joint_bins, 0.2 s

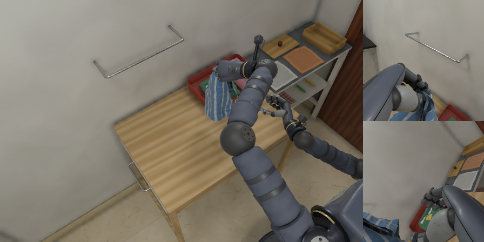R joints 16 12 -37 121 136 66 -43, 578 -92 1096, 88 46 -9, 46 -89 0, 60, tips 15 9 124, 21 84 125, 4 84 125, -13 85 122, -28 87 109. L joints 121 8 -113 75 62 -77 149, 724 34 1271, 70 -26 -67, -44 -89 -10, 0, tips 10 -52 120, 22 -54 125, 4 -60 127, -11 -45 119, -28 -52 109. Torso joints 748. Base. Camera 43 551 2099, 53 -24 -81, -51 -86 -8

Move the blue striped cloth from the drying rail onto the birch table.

128 128 128 128 128 128 128 161 128 128 128 128 128 128 128 128 128 128 128 128 128 128 128 128 128 128 128 128 128 128 0 128 128 128 128 128 128 128 128 128 128 128 128 128 128 128 128 128 128 128
